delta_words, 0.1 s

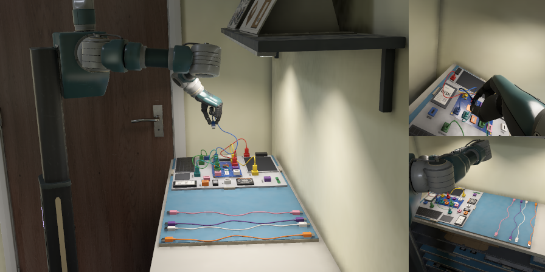R 22 390 1924, 1 99 17, 100 -1 1, 3, tips 15 35 124, 15 61 125, 7 45 63, -10 42 56, -22 42 51. Camera 593, -1 23 97, 100 3 0

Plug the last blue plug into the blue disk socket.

R left 18 down 12 away 48 tipaway 3 close 3t501515495i503485495m500500500r500500500l500500500
